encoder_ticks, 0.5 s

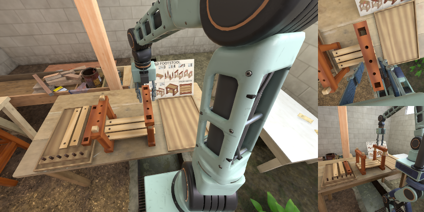R joints 9 13 29 108 -7 61 23, 438 122 1024, 0 0 -100, 0 -100 0, 53. Torso joints 324. Base. Camera -3 124 1457, 65 -10 -75, -15 -99 0
2148,2191,2379,3277,1966,2744,2309,53,324,0,0,2048

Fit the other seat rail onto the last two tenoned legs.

2148,2191,2379,3273,1967,2749,2308,13,324,0,0,2048
